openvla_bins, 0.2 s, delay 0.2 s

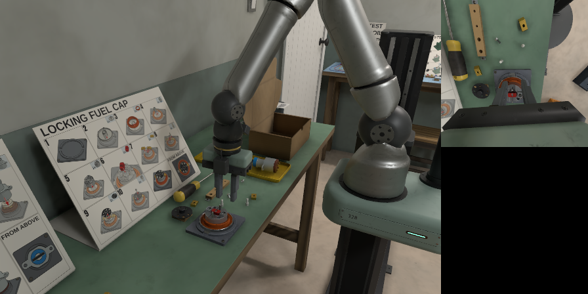R 15 117 860, -1 91 41, 91 18 -38, 28. Base. Camera 1327, 1 -91 -40

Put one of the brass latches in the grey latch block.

147 126 154 128 113 121 65 128 128 128
